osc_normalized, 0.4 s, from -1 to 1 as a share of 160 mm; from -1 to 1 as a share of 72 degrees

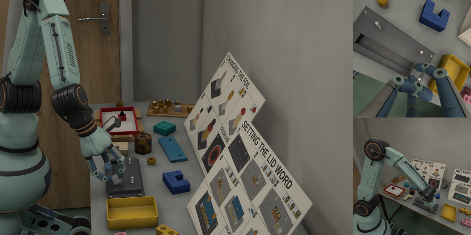R 242 -364 59, 43 -3 -90, 3 -100 5, 25, tips 0 29 102, 16 8 148, -14 7 147. Base. Camera 183 -1805 901, 15 89 -42, 99 -16 1

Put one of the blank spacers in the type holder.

[-0.004, -0.007, -0.075, 0.000, 0.000, 0.000, 0.86, 0.000, 0.000, 0.000, 0.000, 0.000, 0.000, 0.000, 0.000, 0.000, 0.000, 0.000, 0.000]
